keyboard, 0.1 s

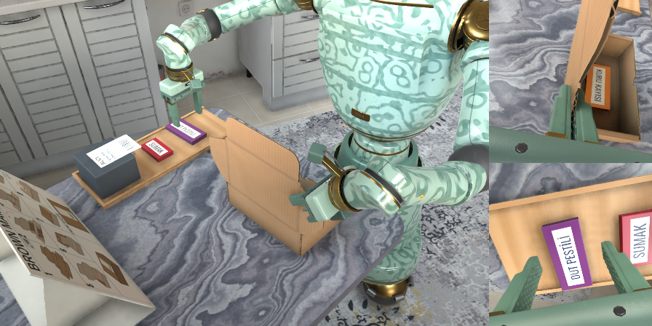R -187 661 983, 0 100 0, -70 0 -72, 69. L 73 588 581, -53 65 55, 72 1 69, 2. Base. Camera 752, -3 65 76, 100 5 0

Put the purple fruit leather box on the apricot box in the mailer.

R> a8 f1 w9 L> x2
